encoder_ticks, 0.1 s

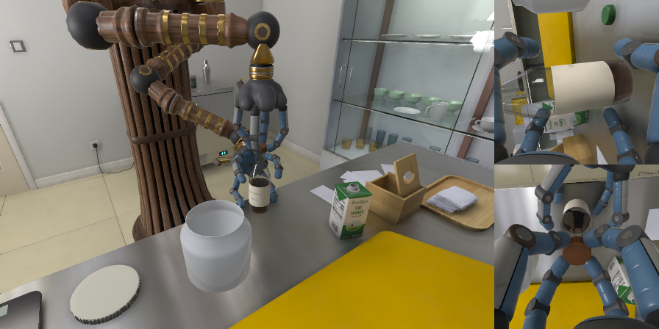R joints 11 92 -93 67 -88 88 -165, 800 27 218, 0 0 -100, 75 66 0, 33, tips 0 -25 178, 26 0 178, 0 27 178, -27 0 178. L joints -68 71 124 104 25 -66 -67, 795 29 71, 91 -33 -25, -41 -60 -68, 128, tips 0 74 179, 74 0 179, 0 -74 179, -74 0 179. Torso joints 379. Camera 1351 -370 508, -75 48 -46, 54 84 -1
2177,3090,992,2811,1052,3049,165,33,0,-25,178,26,0,178,0,27,178,-27,0,178,1277,2853,3456,3236,2336,1299,1289,128,0,74,179,74,0,179,0,-74,179,-74,0,179,379

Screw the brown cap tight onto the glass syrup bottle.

2177,3081,986,2810,1046,3040,160,18,0,-9,169,4,-1,166,-1,2,164,-3,1,165,1277,2853,3456,3237,2336,1299,1289,129,0,74,179,74,0,179,0,-74,179,-74,0,179,379
